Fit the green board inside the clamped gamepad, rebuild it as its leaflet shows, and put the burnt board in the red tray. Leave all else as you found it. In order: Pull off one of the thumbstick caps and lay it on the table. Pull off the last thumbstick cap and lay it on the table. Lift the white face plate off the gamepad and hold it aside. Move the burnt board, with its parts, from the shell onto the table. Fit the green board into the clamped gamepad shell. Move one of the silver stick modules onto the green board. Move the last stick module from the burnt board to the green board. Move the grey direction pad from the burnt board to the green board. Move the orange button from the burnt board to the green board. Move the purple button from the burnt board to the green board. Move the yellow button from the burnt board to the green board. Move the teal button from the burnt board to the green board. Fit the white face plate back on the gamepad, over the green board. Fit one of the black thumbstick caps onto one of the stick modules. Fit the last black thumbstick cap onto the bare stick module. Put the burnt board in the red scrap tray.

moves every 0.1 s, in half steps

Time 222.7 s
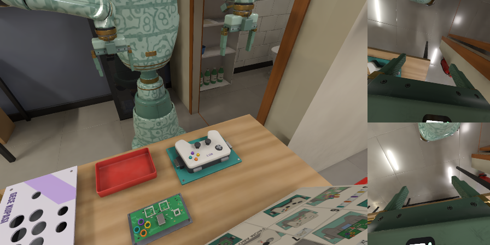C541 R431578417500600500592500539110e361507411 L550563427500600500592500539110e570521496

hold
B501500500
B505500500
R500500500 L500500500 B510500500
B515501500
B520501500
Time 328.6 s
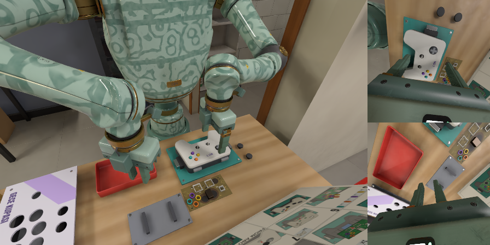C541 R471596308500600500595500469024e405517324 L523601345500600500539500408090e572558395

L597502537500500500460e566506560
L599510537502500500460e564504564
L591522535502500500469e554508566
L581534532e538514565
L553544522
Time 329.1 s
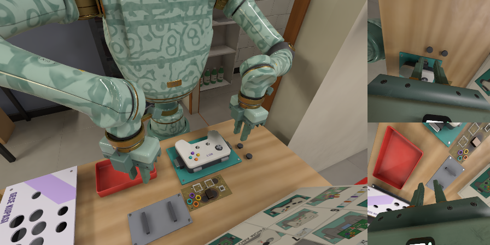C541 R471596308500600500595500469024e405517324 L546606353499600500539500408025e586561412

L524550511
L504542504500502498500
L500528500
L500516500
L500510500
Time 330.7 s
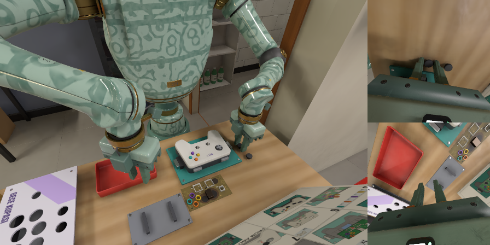C541 R471596308500600500595500469024e405517324 L548620354500600500539500408025e583567417

hold
L500498500500498500474
hold
L500498500500500500500
hold
L498500500
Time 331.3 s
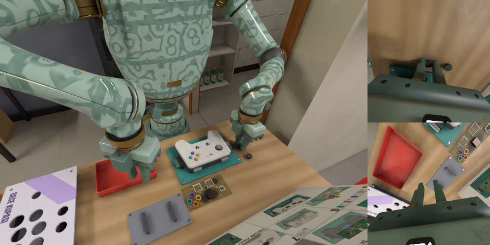C541 R471596308500600500595500469024e405517324 L548620354500600500539500408018e583567417

hold
hold
hold
L500488502
L500474502
L500452500
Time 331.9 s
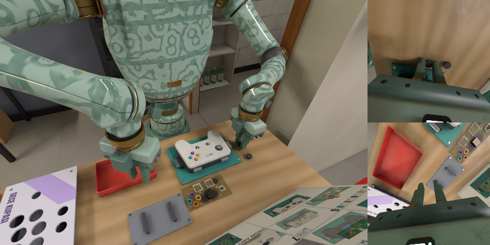C541 R471596308500600500595500469024e405517324 L548617354500600500539500408018e584566417

L496436498
L472428493
L442436488e486476448
L415456480e462488437
L399476475
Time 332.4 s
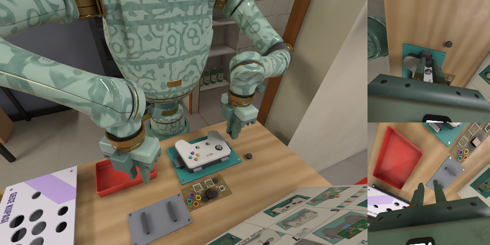C541 R471596308500600500595500469024e405517324 L535602351500600500539500408018e583560406

L393486473
L393486475
L405490479e433500452
L421498482
L450512489
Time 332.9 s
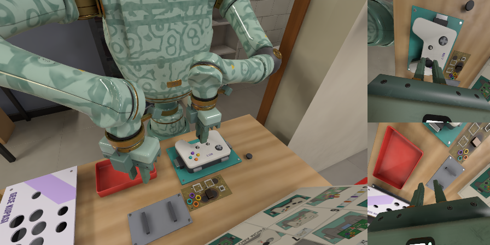C541 R471596308500600500595500469024e405517324 L511601345501600501539500408018e566559392

L478520495
L494520500
L500514500
L500508500
L500504502
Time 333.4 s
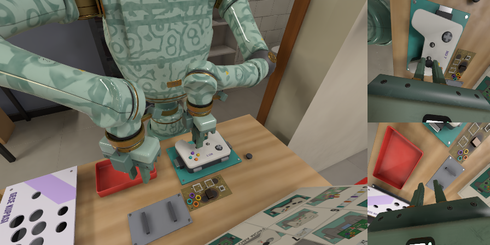C541 R471596308500600500595500469024e405517324 L509605344500600500539500408018e562561392

hold
hold
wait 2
L500500500
L502504498
L502506498
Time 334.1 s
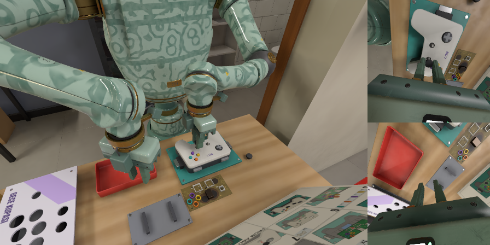C541 R471596308500600500595500469024e405517324 L509606344500600500539500408018e562562392

L500506500
L498508500
L498508502
L500498502
hold
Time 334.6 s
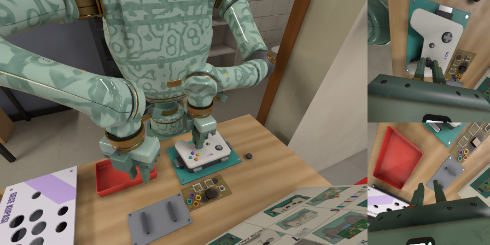C541 R471596308500600500595500469024e405517324 L509606344500600500539500408018e562562392

L500500500
hold
hold
hold
hold
L500496502
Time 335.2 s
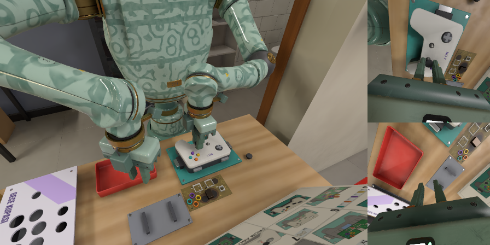C541 R471596308500600500595500469024e405517324 L509606344500600500539500408018e562562392

hold
hold
L500500502
L500502502
L500506502
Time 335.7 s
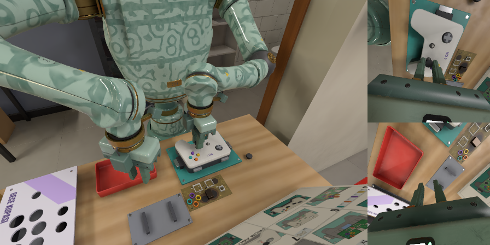C541 R471596308500600500595500469024e405517324 L509606344500600500539500408018e562562393

L500508500
L498508500
hold
hold
hold
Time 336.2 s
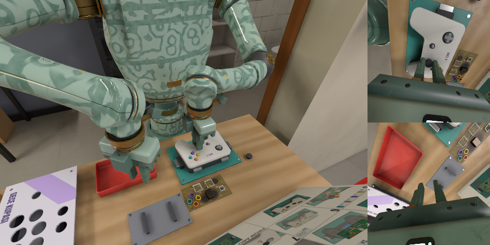C541 R471596308500600500595500469024e405517324 L509608344500600500539500408018e562563393

hold
L502506502
L502512502
L500512502
L500516502500500500500
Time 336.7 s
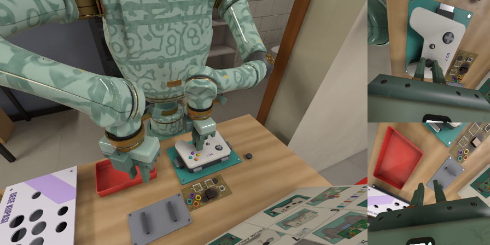C541 R471596308500600500595500469024e405517324 L509608344500600500539500408018e562563393

L500518502
hold
L500512502
L500506502
L500498502
L500494502
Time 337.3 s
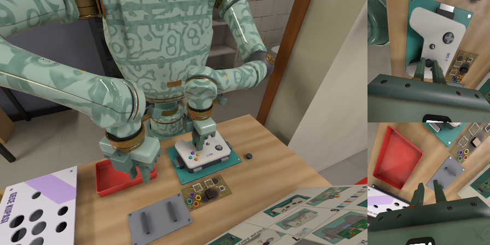C541 R471597308500600500595500469024e405517324 L509608344500600500539500408018e562563393

L500496502
L500502500
hold
hold
hold
L500500502500500500510
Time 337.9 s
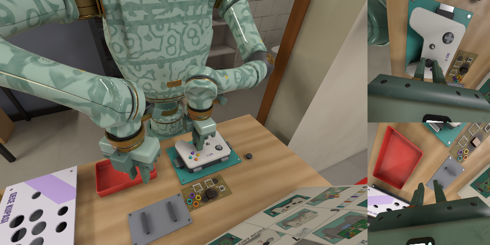C541 R471596308500600500595500469024e405517324 L509608344500600500539500408018e562563393

L500500502500500500508
hold
hold
L500492500
L500478500
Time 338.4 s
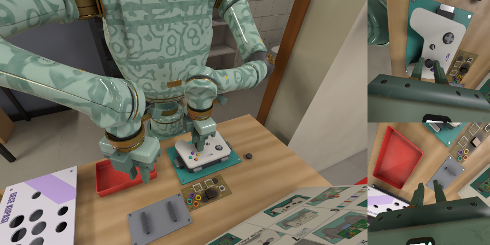C541 R471596308500600500595500469024e405517324 L509608344500600500539500408026e562563393

L516466500
L542460499
L572470498e551484517
L594488497e555496532
L606504497e555502542
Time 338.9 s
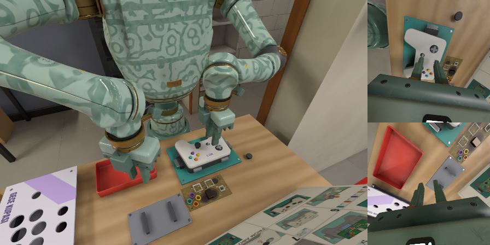C541 R471596308500600500595500469024e405517324 L523601344500600500539500408026e572559396

L610508497e553500544
L608514497e547500545
L608520497e539504543
L586532497
L552550498
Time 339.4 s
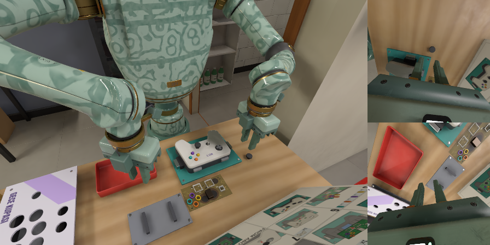C541 R471596308500600500595500469024e405517324 L548604343499600500539500408026e583560407

L520554499
L506542500
L500524500
L498514502
L498508502
